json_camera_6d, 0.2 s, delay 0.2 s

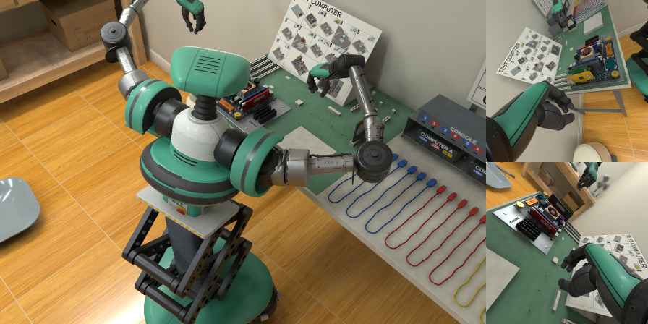R 261 -245 1542, 8 56 83, -65 -60 46, 20, tips 15 29 124, 24 64 126, 6 64 125, -10 40 66, -22 39 60. L -192 -522 1750, 0 67 74, -94 -25 23, 6, tips 15 -37 125, 23 -57 126, 6 -57 125, -10 -40 66, -21 -39 60. Base. Camera 1964, -1 -67 -74
{"right": {"position": [0.261, -0.245, 1.542], "rotation": [-0.756, 0.574, -0.315, -0.650, -0.602, 0.464], "gripper": 0.020, "thumb": [0.015, 0.029, 0.124], "index": [0.024, 0.064, 0.126], "middle": [0.006, 0.064, 0.125], "ring": [-0.010, 0.040, 0.066], "little": [-0.022, 0.039, 0.060]}, "left": {"position": [-0.192, -0.522, 1.750], "rotation": [-0.337, 0.700, -0.629, -0.942, -0.248, 0.229], "gripper": 0.006, "thumb": [0.015, -0.037, 0.125], "index": [0.023, -0.057, 0.126], "middle": [0.006, -0.057, 0.125], "ring": [-0.010, -0.040, 0.066], "little": [-0.021, -0.039, 0.060]}, "base": [0.000, 0.000, 0.000]}

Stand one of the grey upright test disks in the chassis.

{"right": {"position": [0.361, -0.194, 1.488], "rotation": [-0.758, 0.509, -0.408, -0.652, -0.580, 0.489], "gripper": 0.020, "thumb": [0.014, 0.030, 0.124], "index": [0.023, 0.064, 0.126], "middle": [0.006, 0.064, 0.125], "ring": [-0.010, 0.040, 0.066], "little": [-0.021, 0.039, 0.059]}, "left": {"position": [-0.193, -0.522, 1.750], "rotation": [-0.337, 0.700, -0.629, -0.942, -0.248, 0.228], "gripper": 0.006, "thumb": [0.015, -0.036, 0.125], "index": [0.023, -0.057, 0.126], "middle": [0.006, -0.058, 0.126], "ring": [-0.010, -0.040, 0.066], "little": [-0.021, -0.039, 0.060]}, "base": [0.000, 0.000, 0.000]}
